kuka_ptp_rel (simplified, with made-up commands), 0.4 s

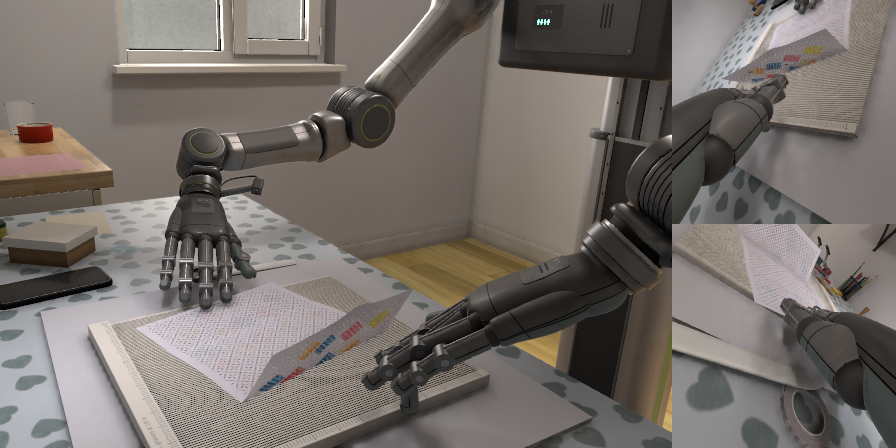R joints 42 3 46 56 -69 -83, 742 -47 722, 13 21 -97, 17 96 23, 35, tips 66 124 89, 32 171 115, 5 182 121, -21 172 116, -47 143 105. L joints 9 37 102 54 -71 -27, 583 410 786, 6 2 -100, -81 59 -4, 11, tips 67 -123 89, 32 -167 120, 5 -138 147, -21 -172 116, -47 -146 101. Torso joints 738. Camera 928 765 1106, -42 -86 -30, -90 43 3

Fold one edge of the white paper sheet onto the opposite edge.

R: GRIP(20.3)
L: PTP_REL {A1 1.99, A2 -7.14, A3 0.76, A4 -6.63, A5 -2.12, A6 0.66}
L: GRIP(11.6)
